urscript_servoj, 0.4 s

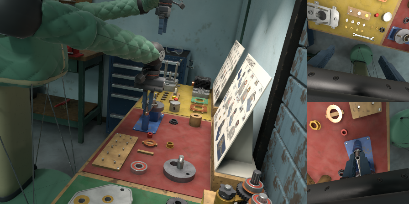R joints 103 50 -112 118 -88 76 -22, 676 -202 105, 0 0 -100, -100 1 0, 11. L joints 108 54 -87 119 -73 100 -113, 635 225 362, 0 0 -100, 0 -100 0, 110. Torso joints 684. Base. Camera 848 -1135 475, -15 93 -35, 97 20 11
servoj([1.7983, 0.8653, -1.9514, 2.0631, -1.5442, 1.3188, -0.3903]) # right
rq_move(230) # right
servoj([1.8820, 0.9499, -1.5159, 2.0848, -1.2654, 1.7449, -1.9738]) # left
rq_move(0) # left
set_torso([0.684])
set_base([0.000, 0.000, 0.0000])

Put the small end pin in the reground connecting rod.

servoj([1.7881, 0.8649, -1.9542, 2.0622, -1.5540, 1.3113, -0.3883]) # right
rq_move(236) # right
set_base([0.000, 0.000, 0.0002])
